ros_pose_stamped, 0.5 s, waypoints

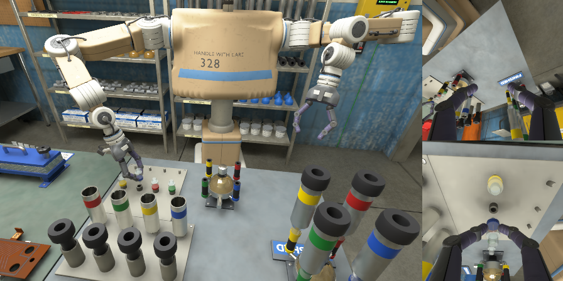R 333 -321 820, 6 34 -94, -99 17 0, 16, tips 0 -16 145, 0 17 146. L 342 248 1001, 27 -22 -94, 65 76 0, 54, tips 0 36 146, 0 -35 147. Base. Camera 950 -104 1357, -84 5 -54, 4 100 3
right_pose: {position: {x: 0.3325, y: -0.3213, z: 0.8196}, orientation: {x: -0.635, y: 0.753, z: 0.110, w: 0.134}}
right_gripper: {position: 0.0162}
right_thumb: {thumb_x: 0.0000, thumb_y: -0.0157, thumb_z: 0.1447}
right_index: {index_x: 0.0000, index_y: 0.0171, index_z: 0.1462}
left_pose: {position: {x: 0.3424, y: 0.2482, z: 1.0009}, orientation: {x: 0.339, y: 0.924, z: -0.059, w: 0.166}}
left_gripper: {position: 0.0541}
left_thumb: {thumb_x: 0.0000, thumb_y: 0.0356, thumb_z: 0.1456}
left_index: {index_x: 0.0000, index_y: -0.0352, index_z: 0.1465}
base: {forward: 0.0000, left: 0.0000, turn_left: 0.000}

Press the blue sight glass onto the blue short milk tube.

right_pose: {position: {x: 0.3722, y: -0.1884, z: 0.9161}, orientation: {x: -0.635, y: 0.752, z: 0.112, w: 0.133}}
right_gripper: {position: 0.0012}
right_thumb: {thumb_x: 0.0000, thumb_y: 0.0203, thumb_z: 0.1210}
right_index: {index_x: 0.0000, index_y: -0.0352, index_z: 0.1043}
left_pose: {position: {x: 0.3428, y: 0.2490, z: 1.0006}, orientation: {x: 0.339, y: 0.924, z: -0.059, w: 0.167}}
left_gripper: {position: 0.0543}
left_thumb: {thumb_x: 0.0000, thumb_y: 0.0363, thumb_z: 0.1454}
left_index: {index_x: 0.0000, index_y: -0.0355, index_z: 0.1466}
base: {forward: 0.0002, left: -0.0001, turn_left: 0.000}
